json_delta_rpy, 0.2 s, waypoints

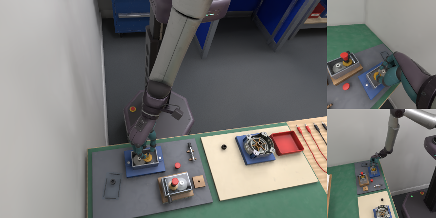R 539 -220 106, 30 17 -94, 49 -87 0, 10, tips 15 29 125, 15 65 125, 7 43 74, -10 40 66, -21 39 60. Camera 806 -297 803, -51 21 -83, 25 97 9

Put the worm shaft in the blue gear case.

{"arm": {"position": {"x": -4.8, "y": 29.1, "z": 12.4}, "rotation": {"roll": 0.2, "pitch": -1.1, "yaw": -5.5}, "thumb": {"thumb_x": -0.2, "thumb_y": -0.1, "thumb_z": -0.7}, "index": {"index_x": -0.6, "index_y": 0.5, "index_z": 0.0}, "middle": {"middle_x": -0.1, "middle_y": 0.1, "middle_z": 0.2}, "ring": {"ring_x": 0.0, "ring_y": 0.1, "ring_z": 0.0}, "little": {"little_x": 0.2, "little_y": -0.1, "little_z": 0.1}}}
